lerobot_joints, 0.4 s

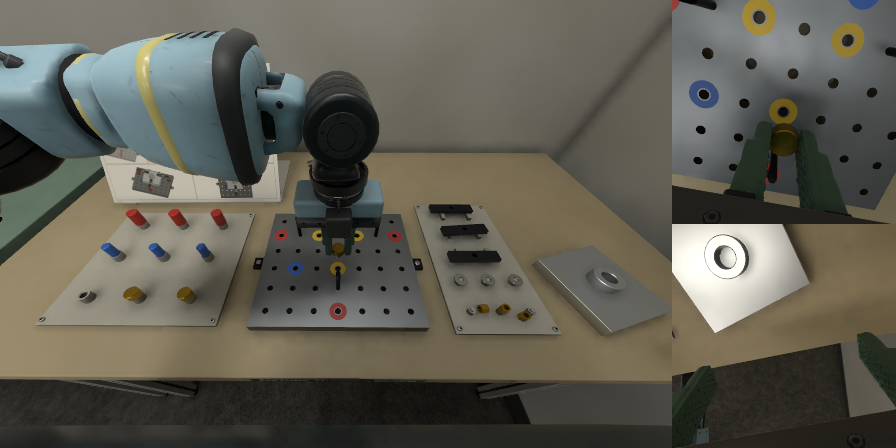R joints 69 116 -31 117 113 -89 12, 321 -522 135, -1 1 -100, 0 -100 -1, 110. L joints 139 14 -96 102 106 -84 87, 437 -4 81, 0 0 -100, 0 -100 0, 21. Torso joints 342. Base. Head 0 48. Camera 214 0 384, 67 0 -74, 0 -100 0
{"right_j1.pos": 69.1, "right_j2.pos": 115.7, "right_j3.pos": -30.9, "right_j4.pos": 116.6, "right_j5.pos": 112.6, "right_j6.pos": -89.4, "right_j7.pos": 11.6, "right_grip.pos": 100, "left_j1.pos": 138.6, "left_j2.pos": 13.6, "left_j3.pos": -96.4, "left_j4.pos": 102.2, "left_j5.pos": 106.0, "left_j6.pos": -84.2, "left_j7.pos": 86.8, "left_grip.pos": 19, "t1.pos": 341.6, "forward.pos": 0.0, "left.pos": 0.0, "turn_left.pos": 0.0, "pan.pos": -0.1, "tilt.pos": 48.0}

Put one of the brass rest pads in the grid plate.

{"right_j1.pos": 69.2, "right_j2.pos": 115.8, "right_j3.pos": -30.9, "right_j4.pos": 116.6, "right_j5.pos": 112.6, "right_j6.pos": -89.4, "right_j7.pos": 11.5, "right_grip.pos": 100, "left_j1.pos": 136.9, "left_j2.pos": 13.3, "left_j3.pos": -98.9, "left_j4.pos": 103.1, "left_j5.pos": 103.8, "left_j6.pos": -81.4, "left_j7.pos": 87.4, "left_grip.pos": 10, "t1.pos": 341.5, "forward.pos": 0.0, "left.pos": -0.1, "turn_left.pos": 0.0, "pan.pos": -0.3, "tilt.pos": 48.0}
